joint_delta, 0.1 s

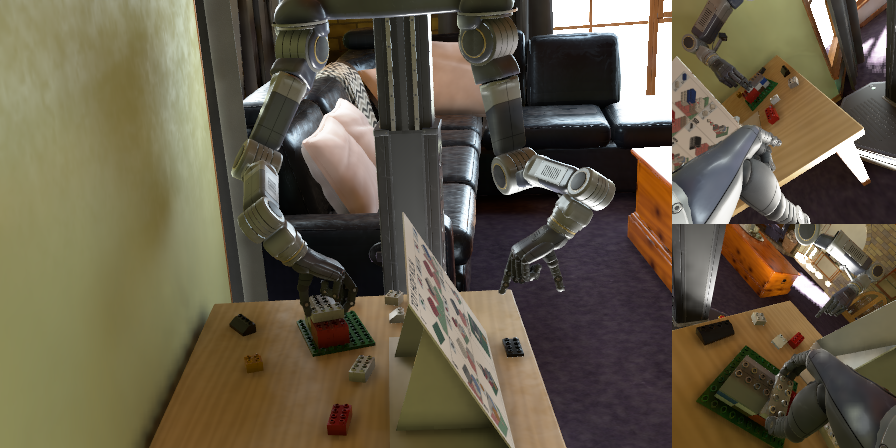R joints 19 45 -49 46 69 -89 -104, 495 -108 71, 0 0 -100, -43 90 0, 57, tips 15 11 125, 24 83 125, 6 83 125, -10 43 56, -22 41 51. L joints 55 16 -27 79 43 -104 -104, 379 293 64, 0 0 -100, -15 99 0, 71, tips 15 12 123, 15 -104 124, 6 -43 74, -10 -40 66, -21 -39 60. Torso joints 648. Base. Camera 2018 254 777, -93 -20 -32, -18 98 -8

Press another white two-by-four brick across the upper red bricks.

R498498500494499504495485t502535492i498480498m500483496r500500500l501499501 L500500500500500500500499t500500500i500499500m500500500r500500500l500500500 B500500500
